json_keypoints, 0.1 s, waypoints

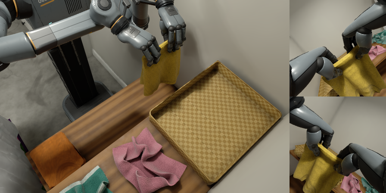R 597 92 1396, 39 19 -90, 89 17 42, 3, tips 18 41 122, 25 61 125, 6 60 124, -13 54 121. L 602 171 1395, 39 -20 -90, -89 17 -43, 3, tips 16 -35 124, 24 -54 125, 6 -54 126, -13 -49 122. Base. Camera 957 -260 2010, -37 33 -87, 64 77 2
{"right": {"points": [550.8, 68.4, 1504.2, 587.0, 89.7, 1391.2, 607.7, 93.8, 1401.0], "thumb": [17.8, 40.6, 122.1], "index": [24.7, 60.6, 125.3], "middle": [5.6, 60.3, 124.2], "ring": [-13.2, 54.2, 121.1]}, "left": {"points": [554.9, 195.2, 1502.5, 592.1, 173.0, 1390.0, 612.2, 169.1, 1399.7], "thumb": [16.2, -34.8, 124.1], "index": [24.0, -53.6, 125.4], "middle": [5.6, -54.3, 125.7], "ring": [-12.7, -48.7, 121.7]}, "base": [0.0, 0.0, 0.000]}

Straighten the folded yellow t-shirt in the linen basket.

{"right": {"points": [551.7, 69.1, 1504.5, 589.4, 90.8, 1392.2, 607.2, 94.3, 1400.6], "thumb": [19.8, 58.1, 114.7], "index": [23.7, 45.1, 119.6], "middle": [5.6, 54.1, 121.6], "ring": [-13.3, 54.2, 120.5]}, "left": {"points": [554.1, 196.1, 1502.5, 594.3, 173.2, 1391.3, 611.9, 169.8, 1400.2], "thumb": [19.5, -61.6, 113.5], "index": [23.0, -37.5, 118.5], "middle": [5.6, -44.3, 121.4], "ring": [-12.6, -48.0, 120.9]}, "base": [0.4, 0.0, 0.000]}
